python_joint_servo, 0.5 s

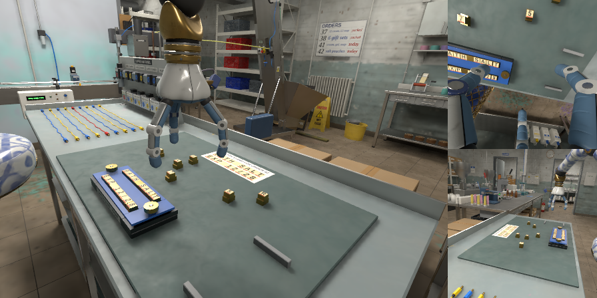R joints 16 42 -44 83 30 66 39, 441 -363 187, 0 0 -100, -23 -97 1, 119, tips 0 -68 147, 59 34 146, -58 34 147. Torso joints 588. Base. Camera 223 -724 346, 61 71 -35, 76 -64 4
arm.servo_j([0.275, 0.741, -0.764, 1.454, 0.528, 1.159, 0.685])
arm.gripper.move(0.119)
arm.move_thumb(0.000, -0.068, 0.147)
arm.move_index(0.059, 0.034, 0.146)
arm.move_middle(-0.058, 0.034, 0.147)
torso.move(0.588)
base.move(0.000, 0.000, 0.000)

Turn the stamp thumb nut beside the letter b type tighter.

finish()
